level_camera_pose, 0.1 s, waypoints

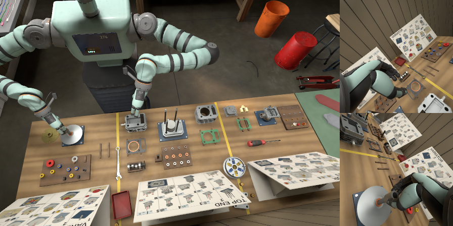R -491 850 324, 1 100 0, 62 -1 -78, 17, tips 13 24 104, 18 54 106, 3 54 105. L -122 686 356, -26 97 1, 3 0 100, 30, tips 13 -18 105, 18 -61 105, 4 -60 105. Base. Camera 965, 4 89 44, 100 -5 0
R377713331501600500562499422017t500500500i500500500m500500500 L469671339474597501503500600030t500500500i500500500m500500500 B500500500

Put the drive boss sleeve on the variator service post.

R377720331500600500562500421003t501511497i499493498m500496499 Lm500499500 B500499500
